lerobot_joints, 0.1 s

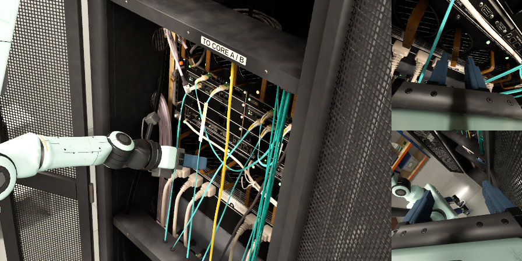R joints 10 -17 -10 90 28 97 112, 255 -259 147, 26 70 -67, 79 -55 -26, 94. L joints -11 13 -16 93 54 13 134, 590 230 51, 88 -22 -41, 0 -89 46, 34. Torso joints 335. Camera -164 -535 828, 59 60 -54, 74 -67 6
{"right_j1.pos": 10.0, "right_j2.pos": -17.1, "right_j3.pos": -10.4, "right_j4.pos": 89.6, "right_j5.pos": 27.9, "right_j6.pos": 97.0, "right_j7.pos": 111.6, "right_grip.pos": 100, "left_j1.pos": -11.2, "left_j2.pos": 12.7, "left_j3.pos": -16.2, "left_j4.pos": 92.9, "left_j5.pos": 53.7, "left_j6.pos": 13.3, "left_j7.pos": 134.4, "left_grip.pos": 36, "t1.pos": 334.6}

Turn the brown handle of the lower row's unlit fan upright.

{"right_j1.pos": 10.0, "right_j2.pos": -17.1, "right_j3.pos": -10.4, "right_j4.pos": 89.6, "right_j5.pos": 27.9, "right_j6.pos": 97.0, "right_j7.pos": 111.6, "right_grip.pos": 100, "left_j1.pos": -10.0, "left_j2.pos": 16.6, "left_j3.pos": -17.1, "left_j4.pos": 87.7, "left_j5.pos": 55.0, "left_j6.pos": 18.2, "left_j7.pos": 137.9, "left_grip.pos": 36, "t1.pos": 334.6}
